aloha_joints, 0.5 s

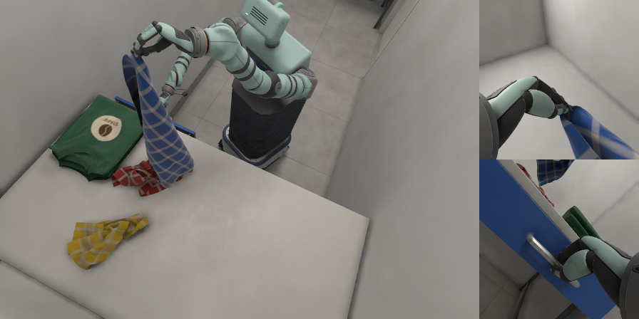R joints 26 51 -24 106 20 -22 41, 600 -220 735, 56 25 -79, 72 33 61, 0, tips 13 34 103, 18 44 106, 7 43 104. L joints 133 31 -12 32 36 -46 21, 746 139 1474, 92 -17 -35, -34 6 -94, 0, tips 13 -35 105, 17 -42 105, 4 -40 104. Torso joints 133. Base. Camera 910 601 1898, -36 -28 -89, -76 65 10
[2.313, 0.542, -0.202, 0.562, 0.627, -0.807, 0.359, 0.00, 0.013, -0.035, 0.105, 0.017, -0.042, 0.105, 0.004, -0.040, 0.104, 0.449, 0.891, -0.423, 1.855, 0.356, -0.376, 0.713, 0.00, 0.013, 0.034, 0.103, 0.018, 0.044, 0.106, 0.007, 0.043, 0.104, 0.133, 0.000, 0.000, 0.000]

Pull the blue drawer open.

[2.305, 0.544, -0.201, 0.582, 0.624, -0.819, 0.372, 0.00, 0.019, -0.073, 0.080, 0.016, -0.020, 0.091, 0.004, -0.029, 0.097, 0.220, 0.967, -0.301, 2.025, 0.327, -0.332, 0.719, 0.00, 0.018, 0.064, 0.084, 0.015, 0.019, 0.090, 0.004, 0.034, 0.099, 0.133, 0.000, 0.000, 0.000]
